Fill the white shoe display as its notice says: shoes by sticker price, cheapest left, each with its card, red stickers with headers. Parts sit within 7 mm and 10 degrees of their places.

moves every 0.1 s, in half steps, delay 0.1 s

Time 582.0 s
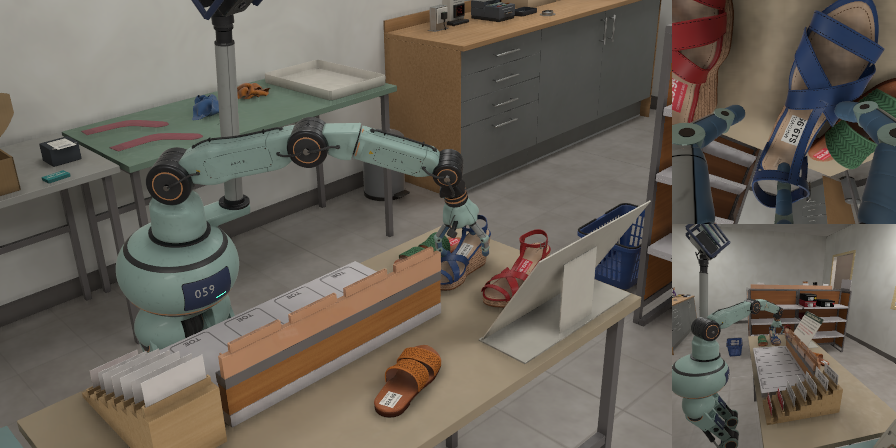C525 R574739722524595520439498579101t500444646i560535639m457525646e476662719

Rt500506500m510494500
Rt500506500i478485508m510494500
Rt500506500i478485508m510494500
Rt500505500i477483508m510494500
Rt500511500m510494500
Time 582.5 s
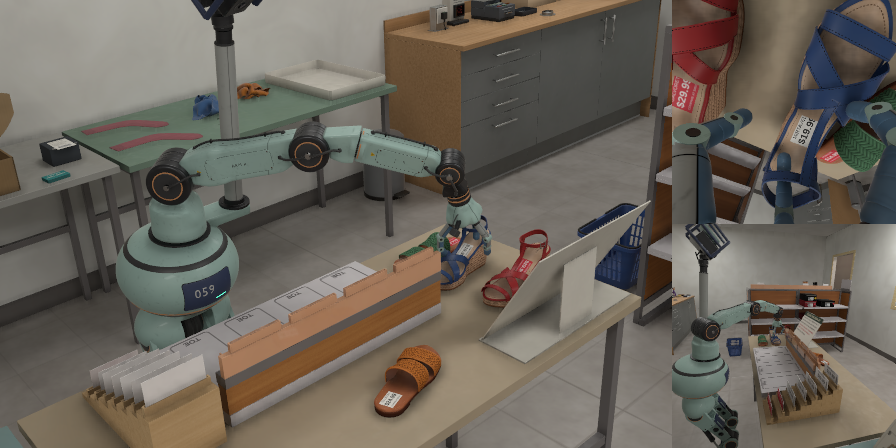C525 R576738721526595518440501580089t500452646i564542637m471517647e477664719

R512510501499500502500t500507500i476483509
R514508502t500497500i472480511m484509500
Ri473479508
Ri468475506
Ri470476501
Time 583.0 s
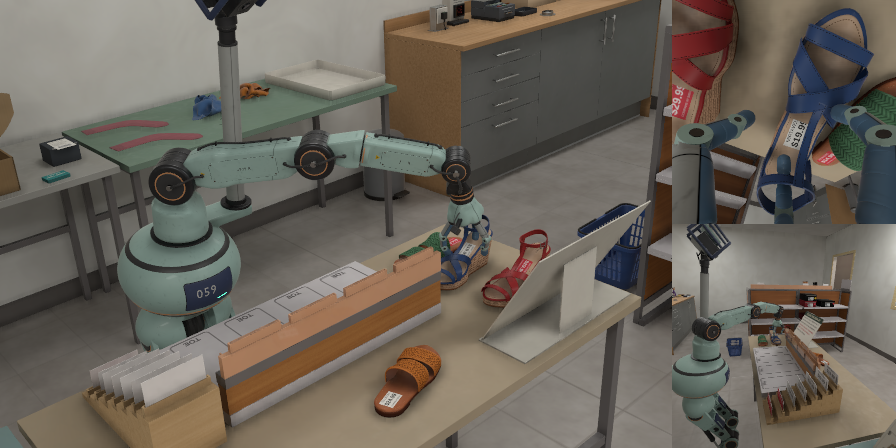C525 R575738721518597517440497580084t500454647i551533646m463521647e478669720

Ri472476499
R518516501i473477496
R515512500i477480495
R508508500i484486496
R506504500i495495498
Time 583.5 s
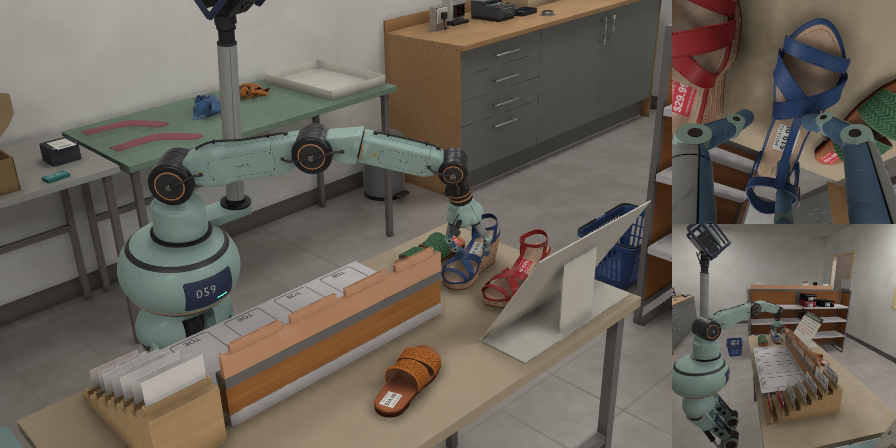C525 R576739721523596517441500581066t500453647i526511645m458523647e477664719

Ri501500500m502501500
Ri504503500
Ri506505501m502501500
Ri508506501m502500500
Ri511508502m502500500
